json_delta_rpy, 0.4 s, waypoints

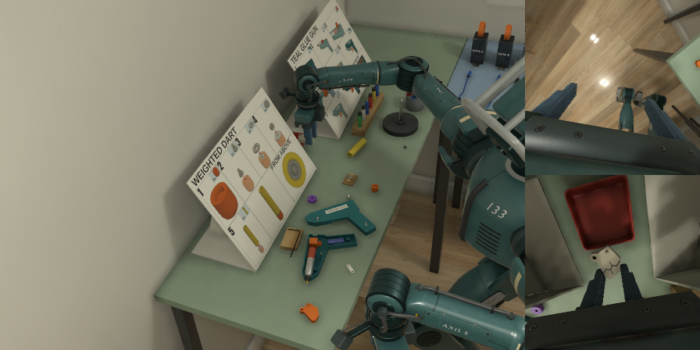R 410 -551 876, -1 0 -100, -53 -85 1, 26. L 440 346 1043, 0 0 -100, 0 -100 0, 110. Base. Camera 637 961 2068, -3 -76 -65, -99 13 -10

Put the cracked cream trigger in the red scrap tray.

{"right": {"position": {"x": 45.6, "y": -30.8, "z": -7.2}, "rotation": {"roll": -0.3, "pitch": -0.2, "yaw": 0.0}, "grip": 0.15}, "left": {"position": {"x": -0.1, "y": 0.0, "z": 0.0}}, "base": {"forward": -0.1, "left": 0.0, "turn_left": 0.0}}
